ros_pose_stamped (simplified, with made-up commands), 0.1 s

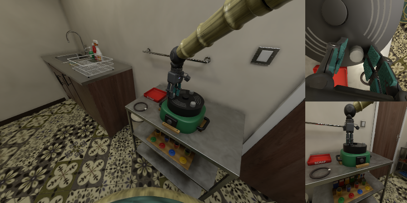R 706 -41 177, 0 0 -100, -69 73 0, 46. Camera 136 12 530, 79 11 -60, 14 -99 0
pose: {position: {x: 0.7056, y: -0.0410, z: 0.1774}, orientation: {x: 0.370, y: -0.929, z: 0.000, w: 0.001}}
gripper: {position: 0.0462}

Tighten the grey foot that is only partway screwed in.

pose: {position: {x: 0.7050, y: -0.0408, z: 0.1771}, orientation: {x: 0.368, y: -0.930, z: 0.001, w: 0.001}}
gripper: {position: 0.0460}
